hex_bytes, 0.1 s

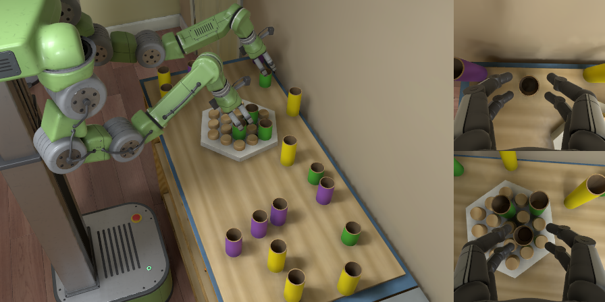R 41 1032 1096, 39 91 17, 42 -1 -91, 56, tips 19 -36 147, 18 36 146, -18 35 146, -18 -35 147. L 141 1061 1409, 44 88 15, 33 0 -94, 56, tips 19 36 147, 18 -36 147, -18 -36 146, -18 36 146. Base. Camera 1165, 0 74 68, 100 0 0

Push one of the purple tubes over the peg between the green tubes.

80990A7B87ED80D81F8DA8008008008008008008008008008008008008008008008008008008CD800800800800800800800800800800800800800800800
